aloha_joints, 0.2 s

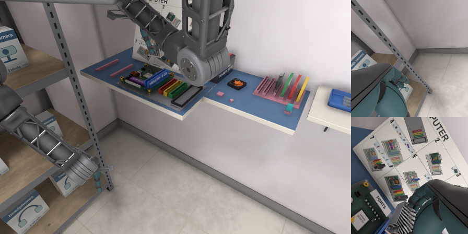R joints 11 6 -48 107 -28 -103 48, 433 -68 1032, -8 -29 -95, 97 -25 0, 51, tips 14 13 125, 23 79 125, 6 79 125, -10 43 56. L joints -9 7 -83 45 -48 -63 145, 75 112 632, -1 0 -100, -88 -48 1, 96, tips 15 12 123, 21 -106 124, 4 -106 125, -13 -107 122. Torso joints 576. Camera -371 -267 1364, 76 11 -64, 15 -99 0
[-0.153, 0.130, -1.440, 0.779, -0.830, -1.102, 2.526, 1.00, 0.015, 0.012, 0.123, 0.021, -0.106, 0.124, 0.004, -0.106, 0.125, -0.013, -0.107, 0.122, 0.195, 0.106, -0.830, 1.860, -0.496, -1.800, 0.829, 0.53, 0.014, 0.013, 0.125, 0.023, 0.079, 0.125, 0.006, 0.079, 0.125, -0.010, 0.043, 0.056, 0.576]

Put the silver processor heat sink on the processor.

[-0.152, 0.128, -1.440, 0.777, -0.830, -1.100, 2.527, 1.00, 0.015, 0.012, 0.123, 0.021, -0.106, 0.124, 0.004, -0.106, 0.125, -0.013, -0.107, 0.122, 0.233, -0.012, -0.862, 1.621, -0.547, -1.792, 1.019, 0.38, 0.020, 0.070, 0.100, 0.021, 0.047, 0.116, 0.005, 0.049, 0.114, -0.010, 0.043, 0.055, 0.576]
